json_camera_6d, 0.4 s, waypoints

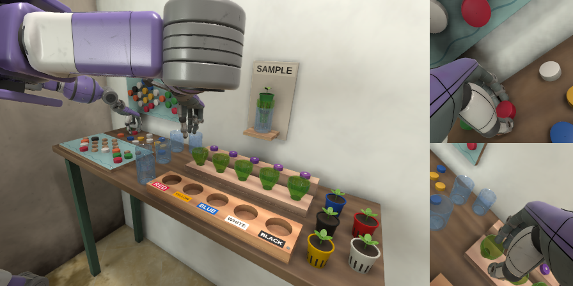R -82 -37 697, -3 93 36, 32 -33 89, 32, tips 15 23 124, 23 71 126, 6 70 125, -10 40 66. L -420 -62 1145, -4 93 36, -56 28 -78, 25, tips 15 -27 124, 23 -68 125, 6 -66 125, -10 -41 65. Base. Camera 1189, 4 -93 -36
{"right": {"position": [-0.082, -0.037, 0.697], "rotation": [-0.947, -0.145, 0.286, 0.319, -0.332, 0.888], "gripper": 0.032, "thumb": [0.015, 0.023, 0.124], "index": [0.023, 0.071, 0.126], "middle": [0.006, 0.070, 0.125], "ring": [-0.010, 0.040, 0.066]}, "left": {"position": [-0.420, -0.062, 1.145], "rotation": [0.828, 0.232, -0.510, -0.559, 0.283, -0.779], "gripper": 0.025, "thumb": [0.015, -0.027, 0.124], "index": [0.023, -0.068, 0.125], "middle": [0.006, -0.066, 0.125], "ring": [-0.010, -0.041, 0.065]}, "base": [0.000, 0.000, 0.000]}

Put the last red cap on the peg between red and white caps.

{"right": {"position": [-0.082, -0.036, 0.697], "rotation": [-0.947, -0.145, 0.286, 0.319, -0.332, 0.888], "gripper": 0.032, "thumb": [0.016, 0.023, 0.125], "index": [0.023, 0.071, 0.126], "middle": [0.006, 0.070, 0.125], "ring": [-0.010, 0.040, 0.066]}, "left": {"position": [-0.430, -0.066, 1.102], "rotation": [0.874, 0.207, -0.439, -0.484, 0.301, -0.821], "gripper": 0.010, "thumb": [0.015, -0.034, 0.122], "index": [0.023, -0.064, 0.124], "middle": [0.006, -0.062, 0.124], "ring": [-0.010, -0.041, 0.060]}, "base": [0.000, 0.000, 0.000]}
